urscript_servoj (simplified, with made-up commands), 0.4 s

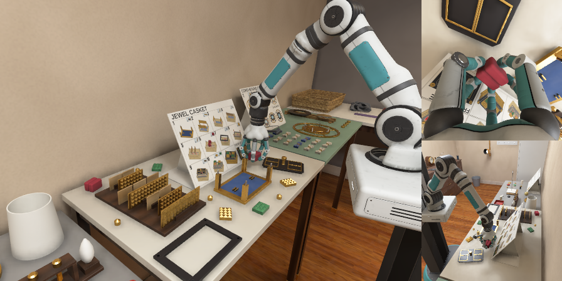R joints 28 34 108 0 38 -92, 508 -241 52, 0 0 -100, 44 90 0, 48, tips 0 -33 147, 28 -9 146, 19 26 147, -19 25 146, -21 -7 144. Torso joints 665. Base. Camera 290 831 518, 35 -87 -35, -92 -38 5
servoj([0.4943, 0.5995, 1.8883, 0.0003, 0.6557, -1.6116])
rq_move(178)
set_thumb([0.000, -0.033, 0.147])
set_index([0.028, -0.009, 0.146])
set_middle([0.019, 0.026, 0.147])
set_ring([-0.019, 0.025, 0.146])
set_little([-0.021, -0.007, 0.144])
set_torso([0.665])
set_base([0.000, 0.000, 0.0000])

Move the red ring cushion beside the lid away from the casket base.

servoj([0.4748, 0.6782, 1.8658, -0.0039, 0.5920, -1.7513])
rq_move(201)
set_thumb([0.000, -0.013, 0.139])
set_index([0.005, -0.002, 0.135])
set_middle([0.005, 0.005, 0.135])
set_ring([-0.002, 0.006, 0.134])
set_little([-0.009, -0.005, 0.138])
